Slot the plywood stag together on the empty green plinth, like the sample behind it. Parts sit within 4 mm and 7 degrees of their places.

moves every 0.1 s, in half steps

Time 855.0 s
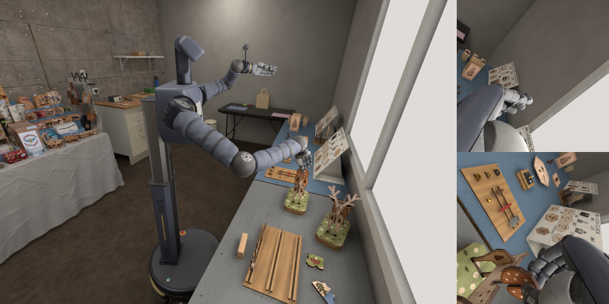C525 R602630482540591493519499598000t518542621i521559624m504556621r488566622l472567609e517587416 L568515579595514472471500404096t515512623i521394624m504394625r487393622l472396602e499544637

R499512498
R499512498
R500512500
R500510500
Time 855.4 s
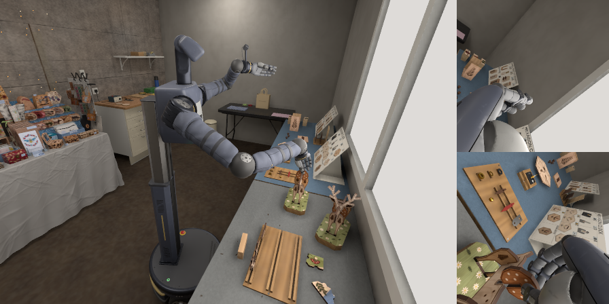C525 R602632482540591493519499598000t518542621i521559624m504556621r488566622l472567609e517588416 L568515579595514472471500404096t515512623i521394624m504394625r487393622l472396602e499544637

R500510500
R500510500
R500514500
R500514500
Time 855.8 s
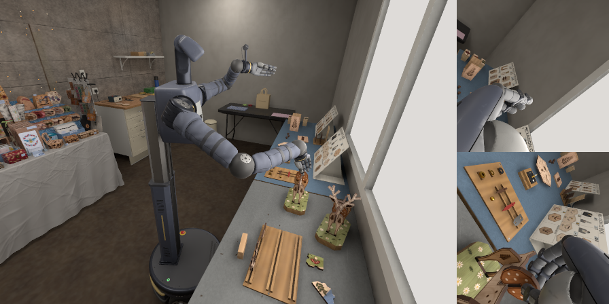C525 R602634482541591493519499598000t517542621i521559623m504556621r488566622l472567609e516589416 L568515579595514472471500404096t515512623i521394624m504394625r487393622l472396602e499544637

R500516500
R500516500
R499516498
R499516498
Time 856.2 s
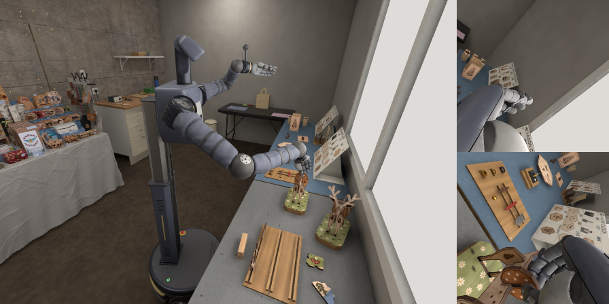C525 R602636482540591493519499598000t517542621i521559623m504556621r488566622l472567609e516590417 L568515579595514472471500404096t515512623i521394624m504394625r487393622l472396602e499544637

R499518498
R500516500
R499516498
R499516498
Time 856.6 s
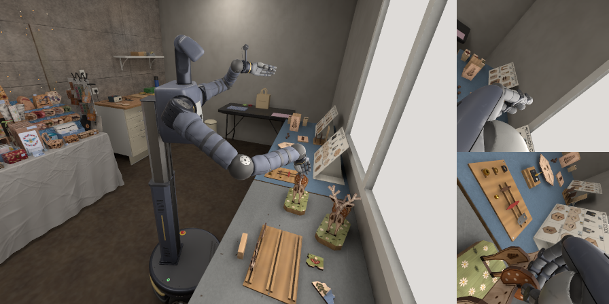C525 R602639482540591493519499598000t517542621i521559623m504556621r488566622l472567609e516591417 L568515579595514472471500404096t515512623i521394624m504394625r487393622l472396602e499544637

R499516498
R500514500
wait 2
R499506498
hold
